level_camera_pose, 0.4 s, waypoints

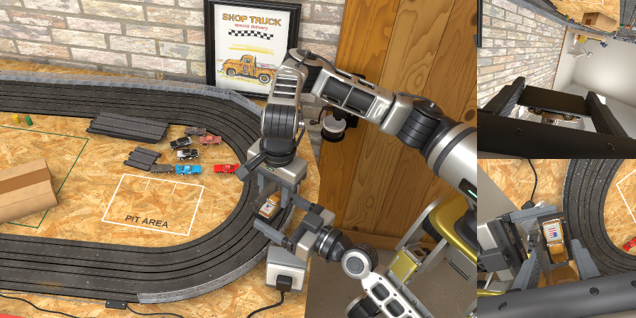R 71 805 631, 0 100 0, -80 1 60, 43. L 70 856 632, -80 0 60, -60 0 -80, 89. Camera 1083, 0 74 67, 100 0 0
R518701408500600500420501560043 L517714408420500560440500420089

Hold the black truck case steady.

R518694408500600500420501560035 L518714408420500560440500420080
